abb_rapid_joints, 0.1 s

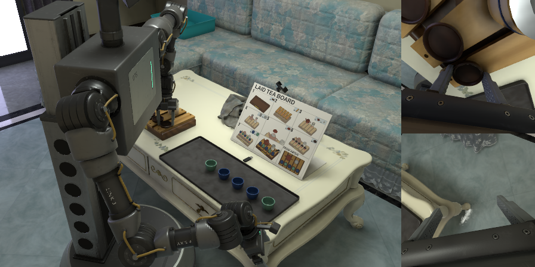R joints 19 15 -16 95 -61 -67 74, 559 -188 547, 47 14 -87, 13 -99 -9, 110. L joints 5 94 -107 109 13 -3 4, 21 550 518, 3 -20 -98, 99 15 0, 58. Torso joints 544. Base. Camera 522 -1007 1505, -17 82 -54, 98 21 0
T_ROB_R: MoveAbsJ [18.9,15.4,-16.2,95.1,-60.6,-67.3,74.3], vmax, fine, tool0;
T_ROB_R: g_MoveTo 110.0;
T_ROB_L: MoveAbsJ [5.0,93.8,-107.3,108.6,13.5,-3.0,4.1], vmax, fine, tool0;
T_ROB_L: g_MoveTo 57.8;
Set_torso [544.3];
Set_base [0.0,0.0,0.0];

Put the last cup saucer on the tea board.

T_ROB_L: MoveAbsJ [5.0,94.0,-107.3,108.7,13.5,-2.9,4.0], vmax, fine, tool0;
T_ROB_L: g_MoveTo 72.8;
Set_base [0.0,0.3,0.0];
